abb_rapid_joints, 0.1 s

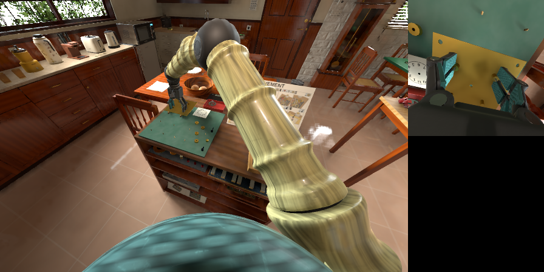R joints 119 -14 15 58 -8 -60 52, 934 76 79, 1 -1 -100, 48 88 0, 85. Torso joints 606. Base. Camera 132 -9 606, 70 -8 -71, -11 -99 0
MoveAbsJ [118.9,-13.9,14.9,57.9,-8.1,-60.1,51.6], vmax, fine, tool0;
g_MoveTo 85.4;
Set_torso [605.9];
Set_base [0.0,0.0,0.0];

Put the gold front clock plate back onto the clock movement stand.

MoveAbsJ [124.1,-12.1,14.9,67.3,-8.2,-55.7,51.2], vmax, fine, tool0;
g_MoveTo 69.5;
Set_base [0.1,0.0,0.0];
